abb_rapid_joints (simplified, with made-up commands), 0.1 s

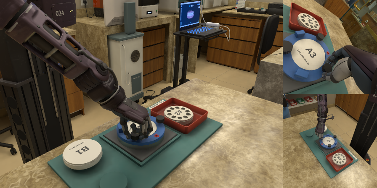R joints 99 52 -145 99 30 -13 73, 500 -242 65, 0 -1 -100, 90 44 -1, 19, tips 12 22 105, 20 54 106, 6 54 105, -8 34 56, -18 32 50. Torso joints 780. Base. Camera 699 -678 427, -34 82 -45, 92 39 0
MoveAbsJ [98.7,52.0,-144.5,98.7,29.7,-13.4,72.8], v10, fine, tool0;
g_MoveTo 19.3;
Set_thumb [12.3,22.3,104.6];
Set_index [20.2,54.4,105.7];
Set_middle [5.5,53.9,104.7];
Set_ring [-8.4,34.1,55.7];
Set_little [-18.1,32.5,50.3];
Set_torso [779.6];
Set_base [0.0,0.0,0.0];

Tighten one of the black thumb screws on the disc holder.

MoveAbsJ [98.4,52.1,-144.1,98.8,29.7,-13.9,73.1], v20, fine, tool0;
g_MoveTo 0.4;
Set_thumb [17.3,60.5,84.0];
Set_index [17.4,33.6,96.8];
Set_middle [4.6,38.1,96.0];
Set_ring [-8.4,34.1,53.8];
Set_little [-17.2,32.5,48.4];
Set_base [-0.1,0.1,0.0];
